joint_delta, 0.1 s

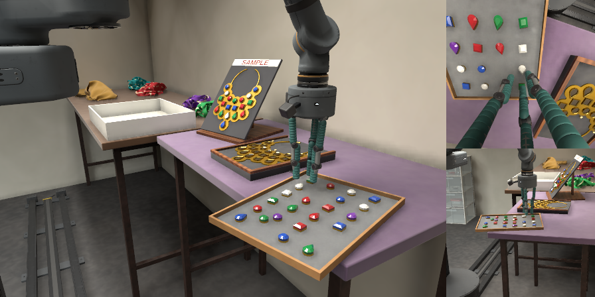R joints 34 -29 66 85 -8 34 -72, 603 -124 39, -2 0 -100, -85 53 2, 31. Torso joints 841. Camera 98 -652 325, 46 84 -30, 87 -49 -3

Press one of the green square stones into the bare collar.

R479512516454492529483500
